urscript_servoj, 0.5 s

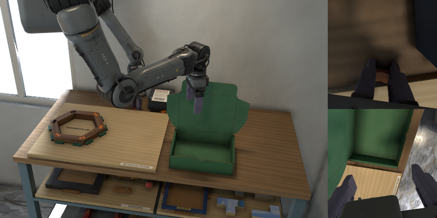R joints 15 -9 -30 79 -1 -97 32, 463 13 271, 0 0 -100, 0 -100 0, 94. L joints 22 45 -76 56 -32 -14 -44, 303 426 17, 1 0 -100, 75 -66 1, 24. Torso joints 735. Base. Camera 64 -1164 1007, 20 83 -53, 98 -21 3
servoj([0.2675, -0.1615, -0.5224, 1.3864, -0.0212, -1.6985, 0.5656]) # right
rq_move(0) # right
servoj([0.3858, 0.7877, -1.3236, 0.9833, -0.5640, -0.2412, -0.7755]) # left
rq_move(191) # left
set_torso([0.735])
set_base([0.000, 0.000, 0.0000])

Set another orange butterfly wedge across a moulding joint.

servoj([0.3786, 0.8485, -1.3114, 1.0995, -0.5755, -0.2986, -0.7383]) # left
rq_move(255) # left
